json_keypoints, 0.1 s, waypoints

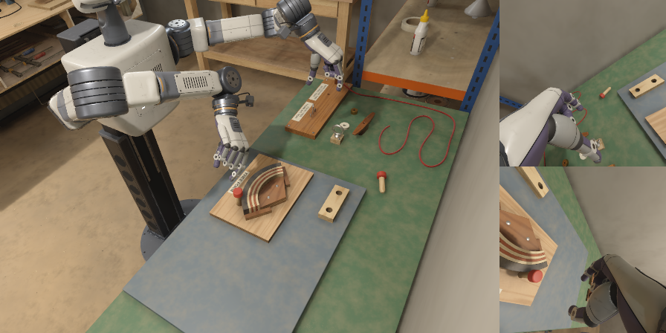R 495 -132 190, -20 -57 -80, 96 -29 -3, 31, tips 15 15 124, 15 79 126, 7 44 74, -10 40 66, -21 39 60. L 613 219 273, 1 -5 -100, -100 -4 0, 52, tips 15 1 125, 15 -89 126, 6 -44 74, -10 -40 66, -21 -39 60. Base. Camera 950 -604 831, -44 56 -70, 84 54 -10
{"right": {"points": [518.3, -64.1, 285.8, 470.1, -124.8, 190.7, 519.0, -139.4, 188.9], "thumb": [15.2, 15.3, 124.5], "index": [15.4, 78.8, 125.5], "middle": [6.6, 43.9, 73.9], "ring": [-9.9, 40.5, 65.7], "little": [-21.1, 39.5, 59.7]}, "left": {"points": [611.7, 224.5, 392.9, 576.5, 217.1, 272.9, 648.6, 220.3, 273.2], "thumb": [15.1, 0.9, 125.5], "index": [15.2, -88.6, 125.7], "middle": [6.0, -43.8, 74.2], "ring": [-9.9, -40.0, 66.2], "little": [-21.3, -38.7, 59.8]}, "base": [0.0, 0.0, 0.000]}

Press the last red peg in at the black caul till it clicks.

{"right": {"points": [494.3, -114.2, 329.0, 453.2, -161.5, 223.5, 502.8, -172.2, 221.2], "thumb": [15.3, 14.2, 124.7], "index": [15.3, 79.8, 125.6], "middle": [6.6, 43.9, 74.0], "ring": [-10.0, 40.5, 65.0], "little": [-21.2, 39.5, 59.3]}, "left": {"points": [652.5, 222.1, 355.9, 622.4, 212.1, 235.8, 686.1, 215.8, 236.5], "thumb": [15.1, -3.6, 124.5], "index": [15.2, -78.6, 125.7], "middle": [6.0, -43.8, 74.1], "ring": [-9.9, -40.0, 65.9], "little": [-21.4, -38.7, 60.1]}, "base": [0.0, -0.4, 0.000]}
